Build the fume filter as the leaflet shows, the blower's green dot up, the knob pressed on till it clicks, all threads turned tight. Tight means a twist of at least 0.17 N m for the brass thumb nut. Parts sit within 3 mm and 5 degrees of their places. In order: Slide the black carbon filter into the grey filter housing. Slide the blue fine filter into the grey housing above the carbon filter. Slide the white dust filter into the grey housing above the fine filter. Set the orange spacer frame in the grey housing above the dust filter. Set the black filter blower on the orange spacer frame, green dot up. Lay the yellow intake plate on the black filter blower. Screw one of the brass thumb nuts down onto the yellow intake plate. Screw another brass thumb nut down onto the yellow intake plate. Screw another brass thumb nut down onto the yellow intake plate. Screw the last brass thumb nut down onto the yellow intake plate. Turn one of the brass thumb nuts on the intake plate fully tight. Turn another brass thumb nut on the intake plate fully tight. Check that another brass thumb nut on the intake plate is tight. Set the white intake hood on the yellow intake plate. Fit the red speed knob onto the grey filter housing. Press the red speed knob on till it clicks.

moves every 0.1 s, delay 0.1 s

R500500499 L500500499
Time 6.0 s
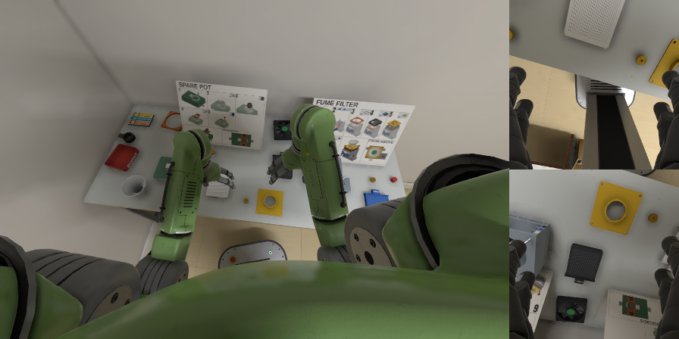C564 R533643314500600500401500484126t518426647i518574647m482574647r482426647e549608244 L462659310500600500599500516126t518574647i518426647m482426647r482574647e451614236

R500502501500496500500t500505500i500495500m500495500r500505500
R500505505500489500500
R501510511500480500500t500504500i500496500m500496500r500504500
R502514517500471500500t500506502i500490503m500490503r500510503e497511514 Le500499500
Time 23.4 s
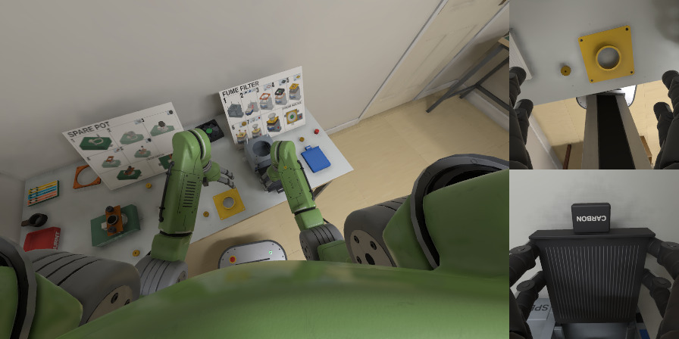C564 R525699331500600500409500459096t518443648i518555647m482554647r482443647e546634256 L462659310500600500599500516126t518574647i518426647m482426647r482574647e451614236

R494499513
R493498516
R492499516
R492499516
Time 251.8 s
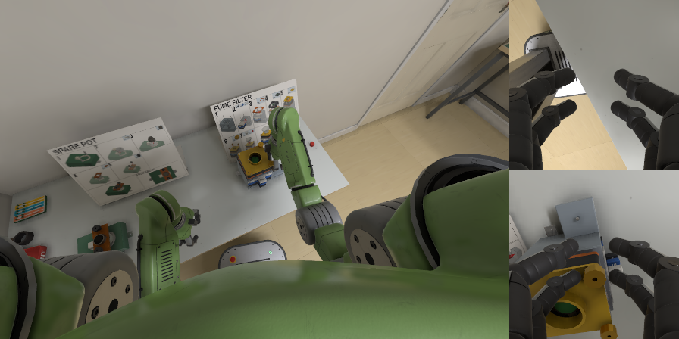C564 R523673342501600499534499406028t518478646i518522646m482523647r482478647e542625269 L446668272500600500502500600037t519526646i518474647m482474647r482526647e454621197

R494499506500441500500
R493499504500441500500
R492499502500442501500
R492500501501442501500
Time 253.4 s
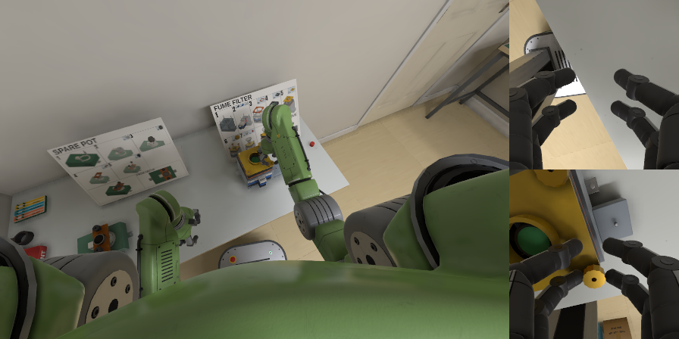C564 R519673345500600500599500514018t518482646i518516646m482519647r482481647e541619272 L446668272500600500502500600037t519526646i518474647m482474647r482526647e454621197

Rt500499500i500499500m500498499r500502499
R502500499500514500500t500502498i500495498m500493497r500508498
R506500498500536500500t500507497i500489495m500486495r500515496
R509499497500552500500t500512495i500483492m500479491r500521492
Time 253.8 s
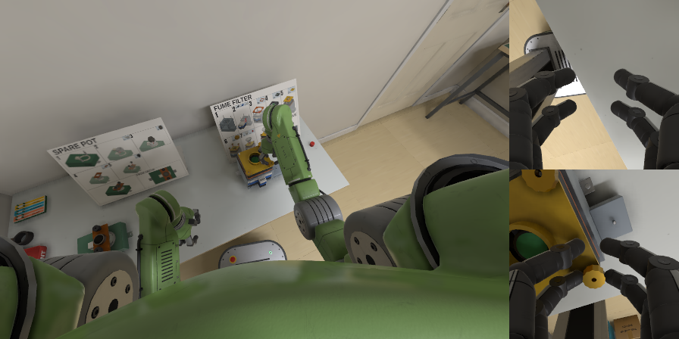C564 R519673345500600500600500498011t518485645i518512645m482518647r482481646e541620272 L446668272500600500502500600037t519526646i518474647m482474647r482526647e454621197

R509499496500558500500r500521492
R508499494500559500500i500493497
R507499493500559500500t500498501i500502501m500489496r500511496
R505499492500558500500t500494503i500508504m500495499r500505499
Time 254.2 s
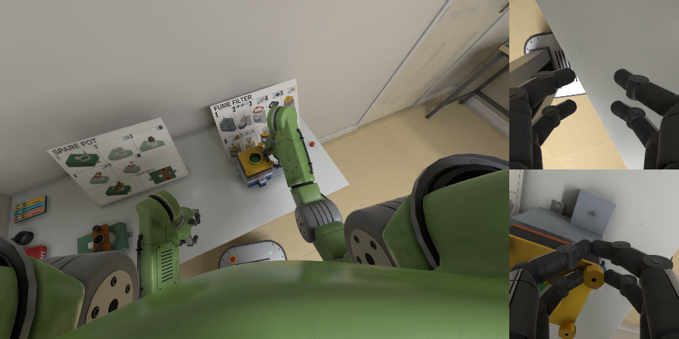C564 R523673343500600500566500425000t518492643i518504642m482517646r482482646e542623270 L446668272500600500502500600037t519526646i518474647m482474647r482526647e454621197

R503499491500558500500t500495502i500508503
R501500490500558500500t500499500i500503501m500491497r500508497
R500500490499558500500t500506497i500492496m500483493r500516494
R498500491499558500500t500509496i500486494m500479491r500521492
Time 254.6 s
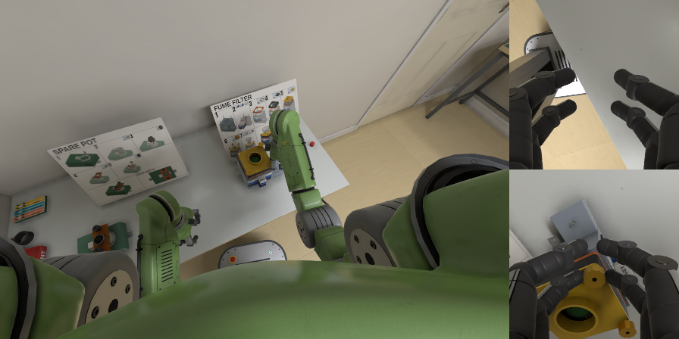C564 R524673340500600500488500401006t518488645i518510644m482518647r482482647e543627267 L446668272500600500502500600037t519526646i518474647m482474647r482526647e454621197

R496499492500559500500i500489495r500521492
R494499493500559500500t500502500i500497499m500483494r500516494
R493499494500558500500t500495502i500507503m500494498r500505498
R492499496499558500500t500494502i500508503
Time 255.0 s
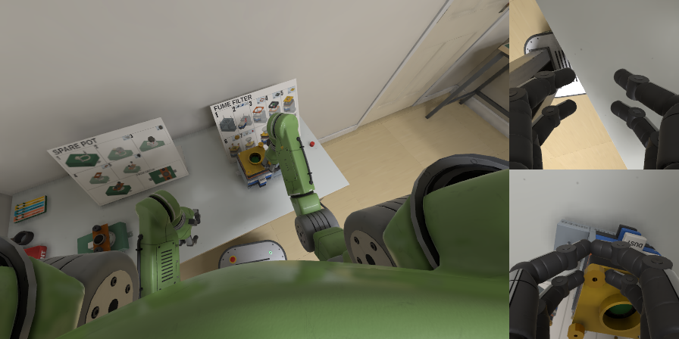C564 R522673337500600500418500443000t518491644i518504642m482518647r482483646e543631266 L446668272500600500502500600037t519526646i518474647m482474647r482526647e454621197

R491500497500559500500m500494498r500505498e497504503
R491500499500559500500t500503499i500497498m500487495r500512496e498504504
R492499501500558500500t500509496i500488494m500480491r500519492e497503504
R492499503500558501500t500509496i500487494m500479491r500520492e497505507 Le500500500
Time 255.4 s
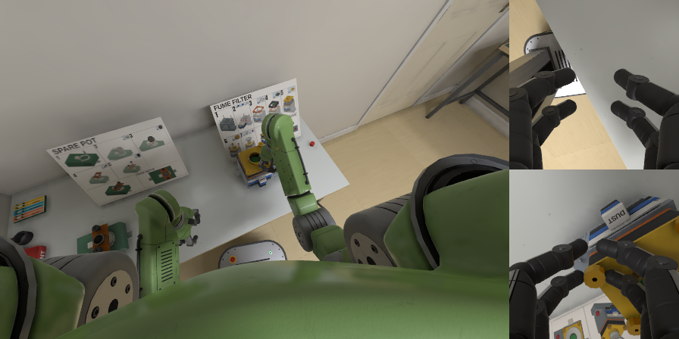C564 R518672336500600500403500524004t518489645i518508643m482518647r482482646e542632266 L446667272500600500502500600037t519526646i518474647m482474647r482526647e454620197

R493499505500559501500i500492497r500520492
R495499505500546500500t500498501i500502501m500488496r500511496
R498499502500523500500t500494503i500508504m500495499r500504499
Ri500508503
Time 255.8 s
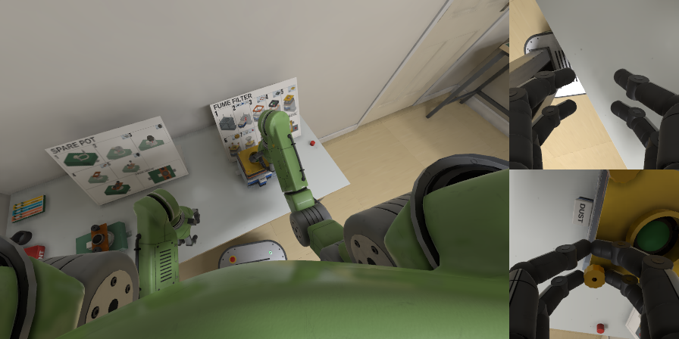C564 R515672338500600499442501582000t518490644i518505642m482518646r482482646e540633269 L446666272500600500502500600037t519526646i518474647m482474647r482526647e454619197

Rt500499500i500503501m500491497r500508497
Rt500506497i500492496m500483493r500516494
Rt500510496i500486494m500479491r500521492
Rt500507497i500489495m500479491r500520492
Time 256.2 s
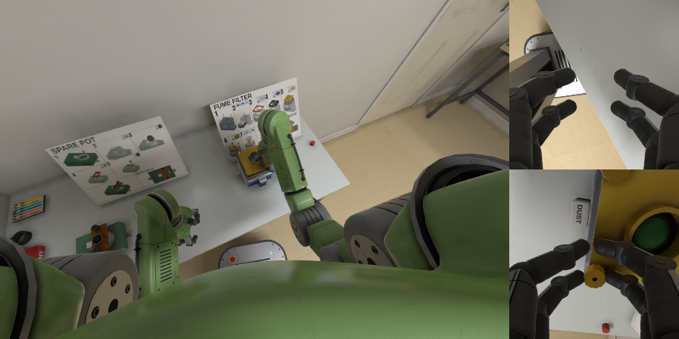C564 R515671338500600500444500583000t518491644i518506642m482518646r482482646e540633269 L446666272500600500502500600037t519526646i518474647m482474647r482526647e454619197

hold
Rt500501499i500498499m500483494r500515494
R502499499500496500500t500493502i500509503m500494498r500505498
R504499498500479500500t500487503i500518505m500503500r500497500
R506500496501458500500t500487503i500518504m500505500r500495500
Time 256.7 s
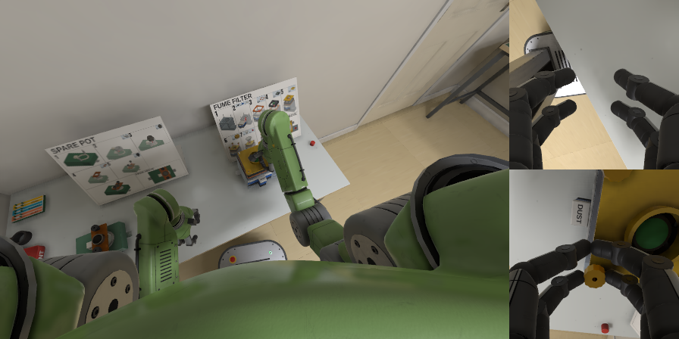C564 R515671338500600499442500581000t518490644i518505642m482518647r482482646e541633269 L446666272500600500502500600037t519526646i518474647m482474647r482526647e454619197

R508500494501445500500t500492502i500511502m500505500r500495500
R508500495500441500500m500503500
R509499498500441500500m500501500r500499500
R509500500500441500500
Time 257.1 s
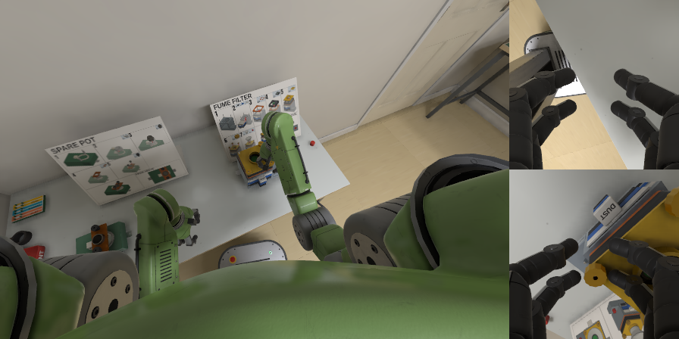C564 R518671336500600500403500524028t518477647i518522646m482523647r482477646e542631266 L446666272500600500502500600037t519526646i518474647m482474647r482526647e454619198

R508500501500441500500
R508500503500441499500
R507499505500442499500
R506499506500442500500
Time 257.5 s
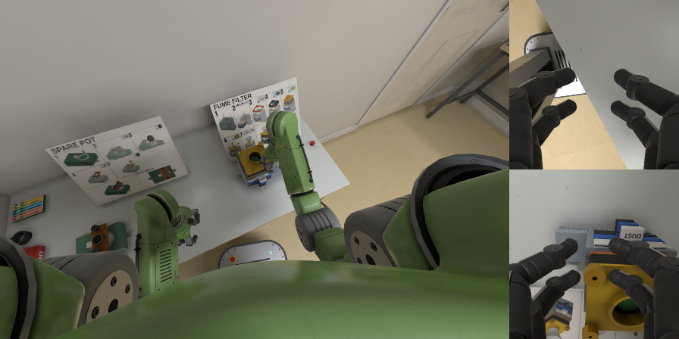C564 R522672337500600500418500443029t518477647i518522646m482523647r482477646e543628266 L446666272500600500502500600037t519526646i518474647m482474647r482526647e454619197

R504500507500441500500
R503500508501441500500
R501499508501442500500
R499499508500442500500
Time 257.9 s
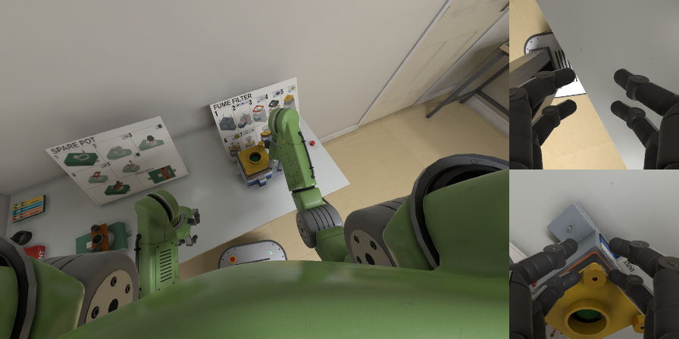C564 R524672340500600500489500401029t518477647i518522646m482523647r482477646e543624267 L446666272500600500502500600037t519526646i518474647m482474647r482526647e454619197

R497499507500441500500
R495499507500441500500
R494500505500442500500
R493499504500442501500
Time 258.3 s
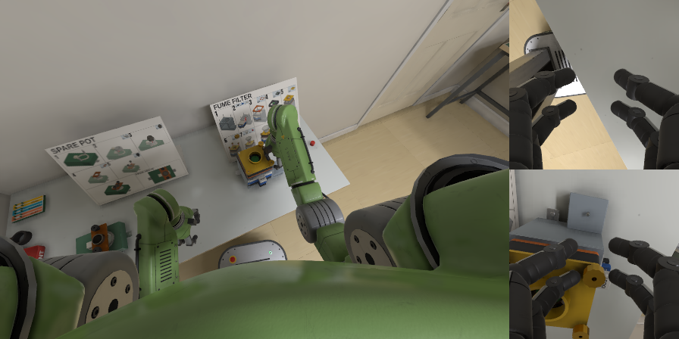C564 R522671343501600500567499426029t518477647i518522646m482523647r482477646e542620270 L446666272500600500502500600037t519526646i518474647m482474647r482526647e454619197

R492499502501441501500
R492499501501443501500
R494500499500460500500
R497500499500483500500
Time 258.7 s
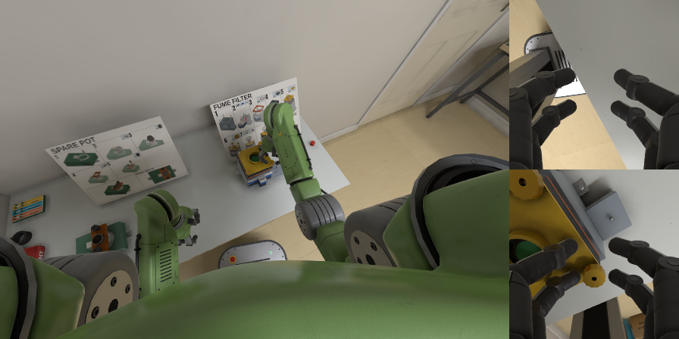C564 R519671345500600500600500501029t518477647i518522646m482523647r482477646e541617271 L446666272500600500502500600037t519526646i518474647m482474647r482526647e454619197

hold
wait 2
R501499499
Rt500505500i500496500m500495500r500504500
R501499500500501500500t500506500r500510500
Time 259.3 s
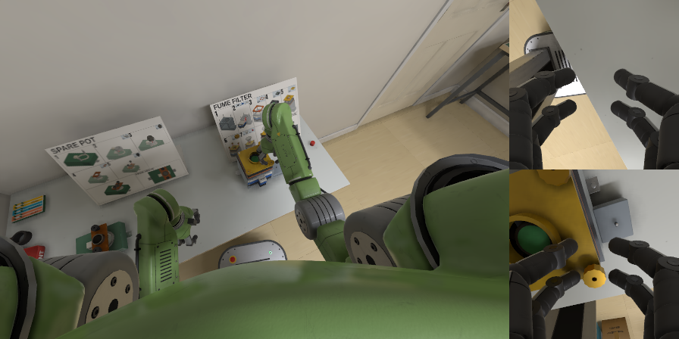C564 R518672345500600500599500515029t518477647i518522646m482523647r482477646e541616271 L446666272500600500502500600037t519526646i518474647m482474647r482526647e454619197

R501500500500502500500t500506500i500495500m500495500r500505500
R501500500500502500500t500506500i500495500m500495500r500500499
R501500500500502500500m500499500r500499500
R501500499500503500500t500502499i500499499m500497499r500504499
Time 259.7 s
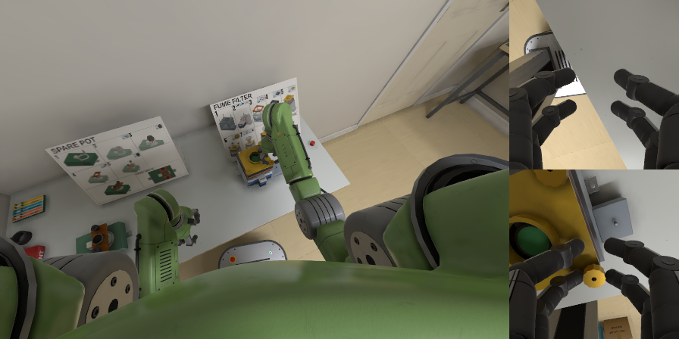C564 R519671345500600500599500513016t518484647i518517646m482518647r482480647e541616272 L446666272500600500502500600037t519526646i518474647m482474647r482526647e454619197

R502500499500511500500t500504498i500494498m500492497r500511498
R505500499500531500500t500508496i500488495m500485494r500517494
R508499498500549500500t500511494i500483492m500480491r500522491
R509499496500557500500t500508496i500488494
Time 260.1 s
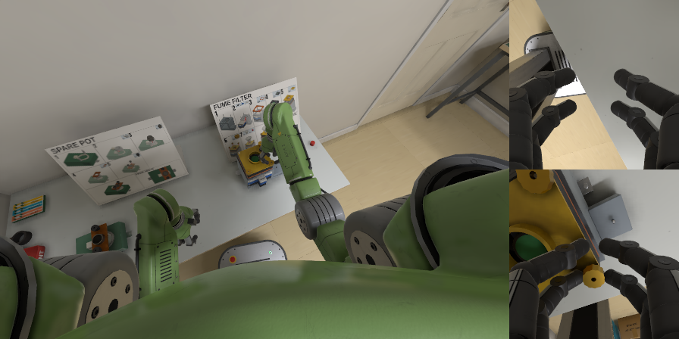C564 R520672345500600500600500492004t518490645i518510644m482517646r482481647e541617272 L446666272500600500502500600037t519526646i518474647m482474647r482526647e454619197

R508499494500559500500t500504499i500494498m500482493r500519493
R507499493500559500500t500497502i500504502m500493498r500509497
R506499492500559499500t500495502i500507503m500496499r500505498
R504499491500558499500
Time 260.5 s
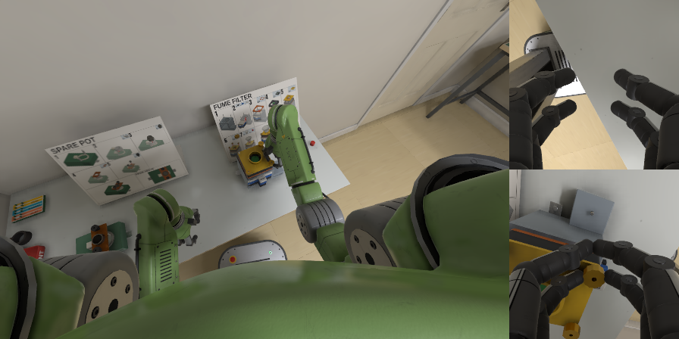C564 R523672343500600500561500421000t518493644i518506643m482517646r482482647e542621269 L446666272500600500502500600037t519526646i518474647m482474647r482526647e454619197

R502499491500558500500t500501499i500499499m500490496r500511496
R500500490500558500500t500507497i500490496m500482493r500519493
R498500491500558500500t500509496i500487494m500479491r500521491
R496499491500558500500r500521492e500504496
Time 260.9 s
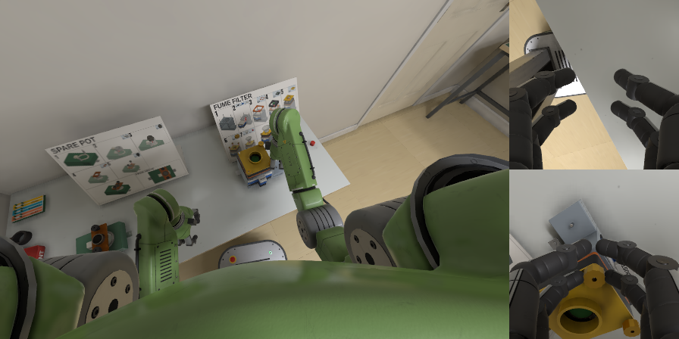C564 R524672339500600500481500402000t518492644i518508643m482517646r482482646e543625267 L446666272500600500502500600037t519526646i518474647m482474647r482526647e454619197

R495499492499559500500t500501500i500499500m500487495r500513495
R494499494500559500500t500494502i500508503m500495499r500505499
R493499495500558500500
R492499497500558501500t500497501i500504501m500493498r500507498
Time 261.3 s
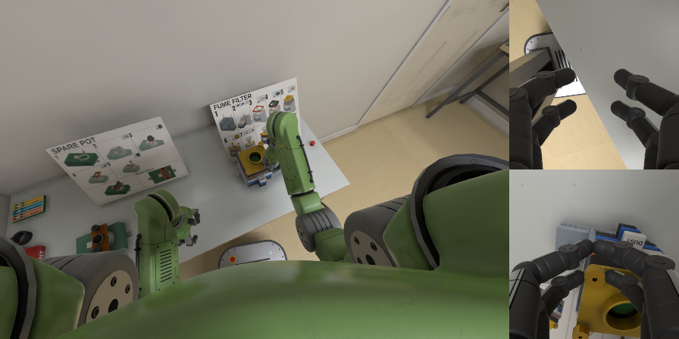C564 R522672336501600500414500449000t518492644i518507643m482518647r482482646e543628265 L446667272500600500502500600037t519526646i518474647m482474647r482526647e454619197

R491500499500559501500t500505498i500493497m500485494r500514494
R491500501500558500500t500510496i500486494m500478491r500521491
R492500503500558500500
R493499505500559500500t500504498i500494497m500481492r500518493
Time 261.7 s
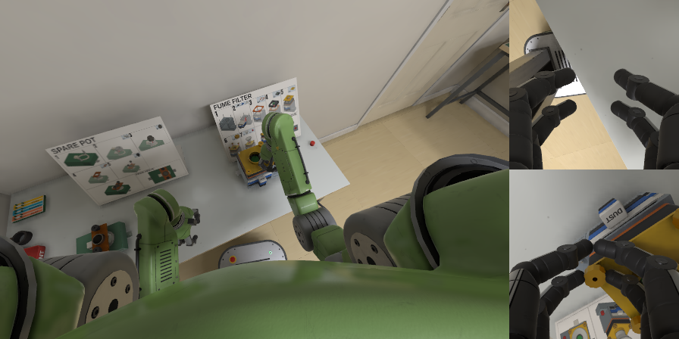C564 R518672336500600500405500530000t518493643i518506642m482518647r482483646e542632267 L446667272500600500502500600037t519526646i518474647m482474647r482526647e454619197

R495499505500550500500t500497501i500504502m500491497r500508497
R497499503500528500500t500494502i500508503m500495498r500504499
hold
R501499499t500501500i500499500m500489497r500511497
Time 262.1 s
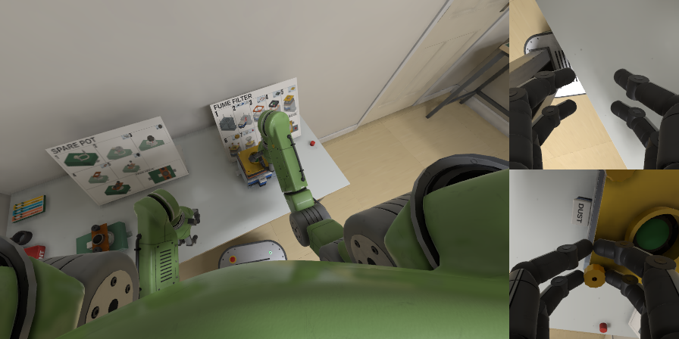C564 R515672338500600500443500582002t518491644i518509644m482518647r482482646e540634269 L446667272500600500502500600037t519526646i518474647m482474647r482526647e454619197

Rt500508497i500489495m500482493r500519493
Rt500510496i500486494m500479491r500521491
hold
R501500499500499500500t500502499i500496498m500483493r500516493
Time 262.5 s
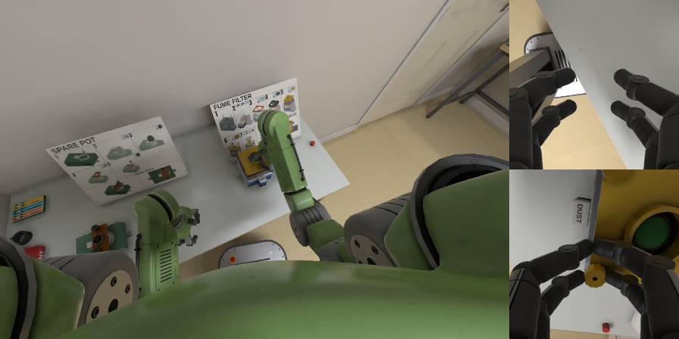C564 R515672338500600500444500583000t518493643i518506642m482518647r482483646e540634270 L446667272500600500502500600037t519526646i518474647m482474647r482526647e454619197

R502499500500497500500t500492502i500507502m500494498r500505498
R505499501500486500500t500485503i500516504m500503500r500496500
R509499502500472500500t500485503i500517504m500505500r500495500
R510500505500464500500t500491501i500511502m500505500r500495500
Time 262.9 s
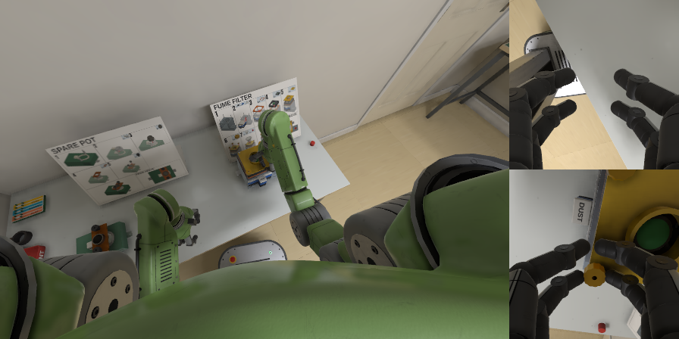C564 R516672338500600500437500578009t518486645i518511644m482519646r482481646e541634270 L446667272500600500502500600037t519526646i518474647m482474647r482526647e454619197

R508500507500462500500i500505501m500503500r500497500
R505500508500461500500m500501500r500499500
R503500509500462500500
R499499510501462500500
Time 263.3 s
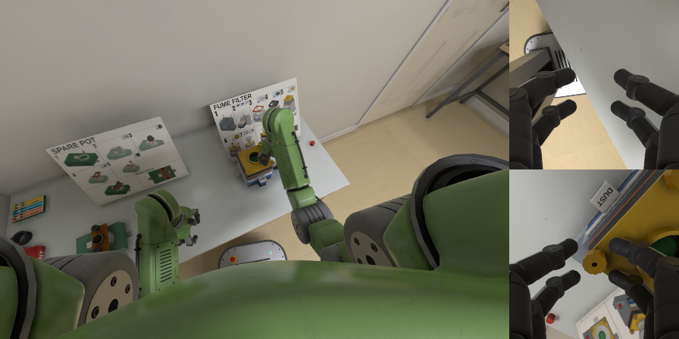C564 R519672341500600499406500534029t518477646i518522646m482523646r482477646e541631271 L446667272500600500502500600037t519526646i518474647m482474647r482526647e454619197

R497499510501463500500
R497499506500474500500
hold
hold
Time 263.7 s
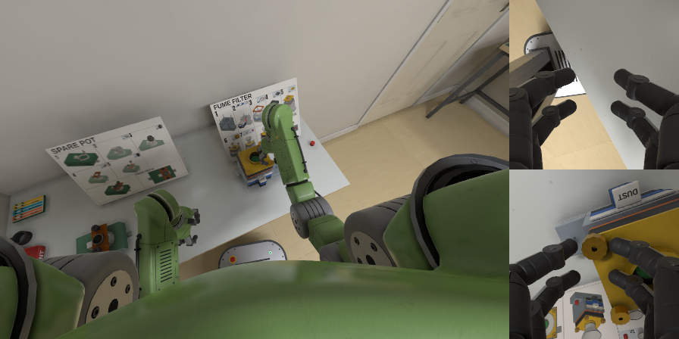C564 R519672345500600500401500486029t518477646i518523646m482523646r482477646e540629274 L446667272500600500502500600037t519526646i518474647m482474647r482526647e454619197

hold
hold
hold
hold
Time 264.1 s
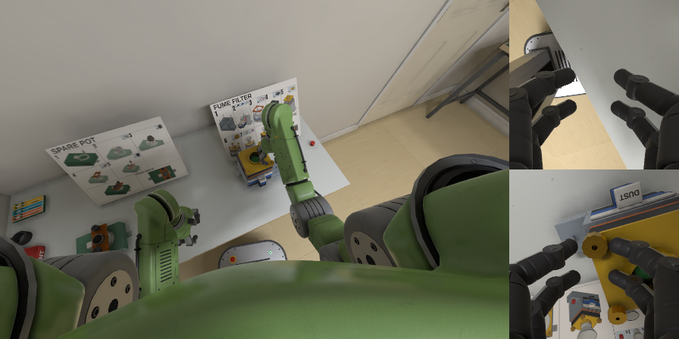C564 R519672345500600500401500485029t518477646i518523646m482523646r482477646e540629274 L446667272500600500502500600037t519526646i518474647m482474647r482526647e454619197

hold
Ri500499500m500499500r500501500
R500500499500501501500t500506500i500495500m500495500r500507500
R500500499500502501500t500510500r500510500
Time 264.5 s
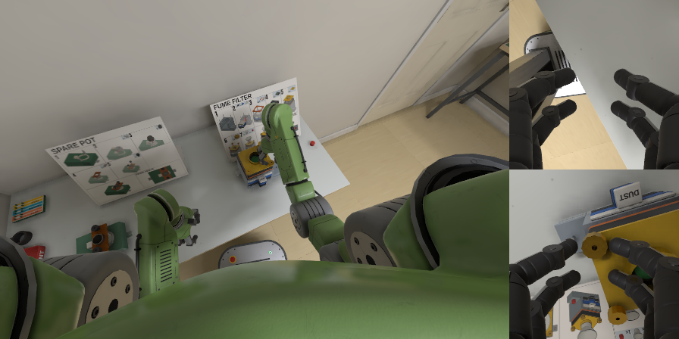C564 R519672345500600500401500485029t518477646i518522646m482522646r482478646e540629274 L446667272500600500502500600037t519526646i518474647m482474647r482526647e454619197

R501500500500503500500t500504500i500495500m500495500r500505500
R501499500500503500500t500498500i500499500m500495500r500505500
R501500499500506500500t500498500m500495500
R504500499501524500500t500504499i500494498m500497499r500504499
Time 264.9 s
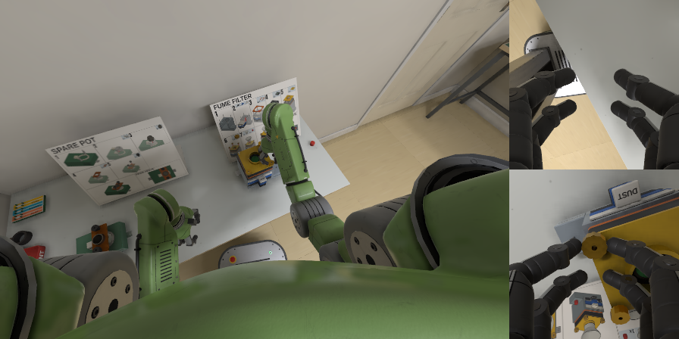C564 R519672345500600499401500489023t518481647i518520647m482516646r482485647e540629274 L446667272500600500502500600037t519526646i518474647m482474647r482526647e454619197

R507499499500543500500t500511497i500487495m500491496r500510495
R509499497500554500500t500515495i500480492m500485493r500516492
R508499496500556500500t500515494i500479492m500486493r500515493
R507499494500556500500t500515494i500478491
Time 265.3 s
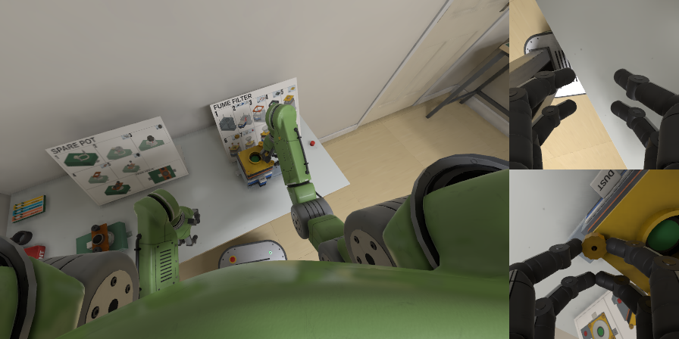C564 R521672344500600500413500549019t518483646i518518646m482507643r482495642e541631273 L446667272500600500502500600037t519526646i518474647m482474647r482526647e454619197

R506499493500552500500
R504499495500533500500m500491496
R502499498500513500500i500479492
hold
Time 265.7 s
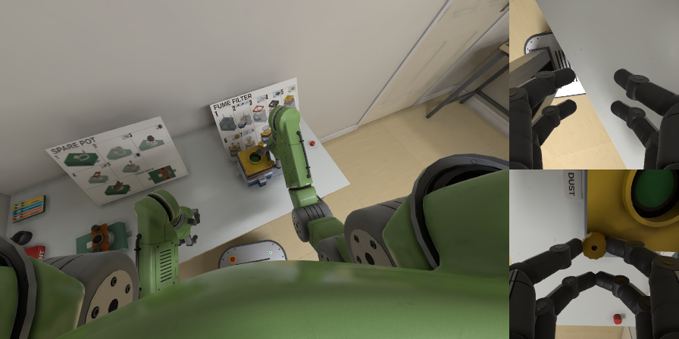C564 R523672342500600500454500589019t518483646i518518646m482507643r482495642e542634272 L446667272500600500502500600037t519526646i518474647m482474647r482526647e454619197

hold
hold
hold
hold
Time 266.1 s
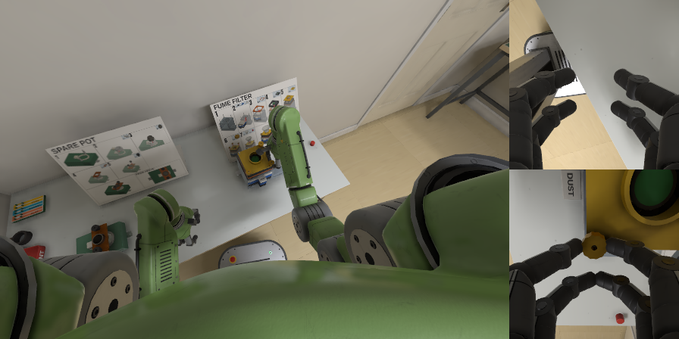C564 R523672342500600500456500590019t518483646i518518647m482507643r482496642e542634272 L446667272500600500502500600037t519526646i518474647m482474647r482526647e454619197

R500499500500498500500t500510497i500486495m500494498r500506498
R499499500500494500500t500502499i500497499m500498499r500501499
R498499502500478500500t500499500i500501500m500501500r500499500
R497500504500461500500t500499500i500502500m500501500r500499500
